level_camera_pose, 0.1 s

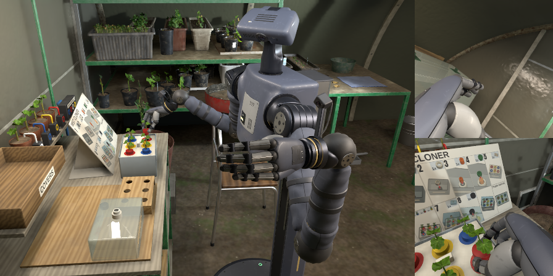R -285 669 1494, -38 81 -45, -76 0 65, 13, tips 15 28 124, 16 67 125, 6 45 63, -10 42 56, -22 41 51. L 47 298 577, -96 13 23, 27 36 89, 96, tips 15 12 123, 21 -106 124, 4 -106 125, -13 -107 122, -28 -104 102. Base. Camera 828, 0 43 90, 100 0 0
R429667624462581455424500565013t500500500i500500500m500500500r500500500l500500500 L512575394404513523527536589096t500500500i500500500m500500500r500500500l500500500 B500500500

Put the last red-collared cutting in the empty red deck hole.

R429671624461581456424499565000t502509498i500490497m500500501
